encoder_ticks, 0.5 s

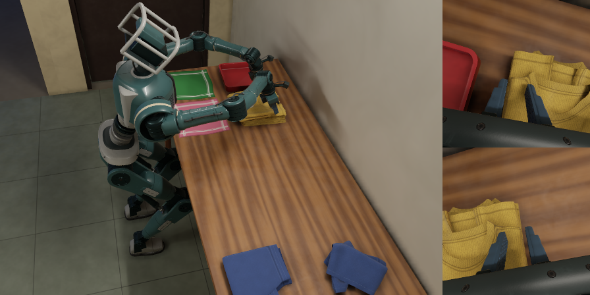R joints 105 13 -109 68 -90 69 57, 627 -62 92, 38 0 -93, -1 -100 0, 30. L joints 91 23 -85 72 -108 81 50, 631 122 88, 37 1 -93, 1 -100 -1, 30. Torso joints 254. Base. Camera -85 -1481 1384, 22 67 -71, 96 -26 5
3240,2198,812,2825,1030,2830,2692,30,3081,2312,1078,2872,821,2971,2618,30,254,0,0,2048

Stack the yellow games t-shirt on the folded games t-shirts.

3216,2190,802,2818,1013,2808,2702,30,3059,2310,1069,2868,807,2946,2617,30,254,0,0,2048
